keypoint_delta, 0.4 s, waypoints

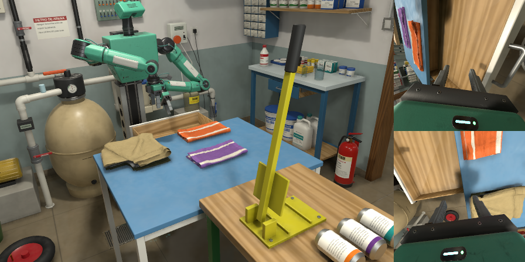R -258 569 1665, 0 100 0, 48 0 -88, 65. L -221 737 2003, 35 71 -61, -33 70 63, 50. Base. Camera 1586, -2 41 91, 100 5 0

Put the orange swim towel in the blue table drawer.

R527514489501500500500500500 L576456416474522547488541525 B500500500
